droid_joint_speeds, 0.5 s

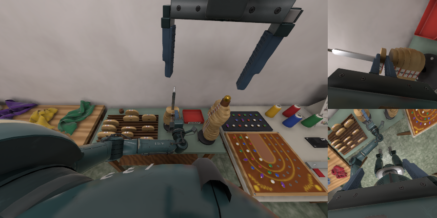R joints 134 13 -85 97 -45 98 -91, 288 16 1340, 0 0 -100, 0 -100 0, 110. L joints 32 12 -76 75 -57 -83 15, 554 96 929, 94 33 0, 1 0 -100, 13. Torso joints 503. Base. Head 18 46. Camera 105 26 1432, 66 22 -72, 32 -95 0

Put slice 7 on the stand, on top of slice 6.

[0.00, 0.00, 0.00, 0.00, 0.00, 0.00, 0.00, 0.00, 0.00, 0.00, 0.00, 0.00, 0.00, -0.01, 0.00, 0.74, 0.000, 0.000, 0.000, 0.000, 0.00, 0.00]
